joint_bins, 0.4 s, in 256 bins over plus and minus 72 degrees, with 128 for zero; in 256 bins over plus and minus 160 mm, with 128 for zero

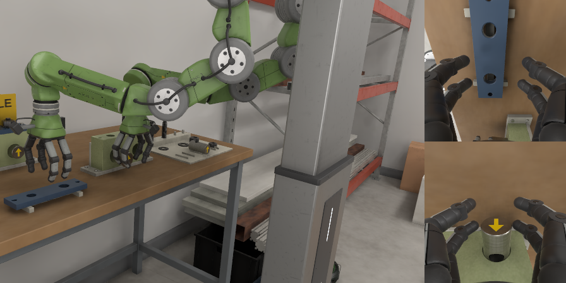R joints -48 1 49 47 138 114 100, 411 146 48, 9 -1 -100, -2 100 -1, 50, tips 18 -33 146, 18 33 146, -18 34 147, -18 -33 147. L joints 31 -10 51 62 133 130 -78, 436 415 68, 0 0 -100, 100 0 0, 70, tips 18 44 147, 18 -42 147, -18 -42 147, -18 43 147. Torso joints 823. Base. Camera -428 957 426, 54 -80 -25, -81 -58 9

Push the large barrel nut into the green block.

127 109 133 144 126 119 133 104 128 127 128 128 128 128 128 128 128 128 128 128 128 129 126 127 129 126 129 142 128 128 128 128 128 128 128 128 128 128 128 128 131 128 128 128
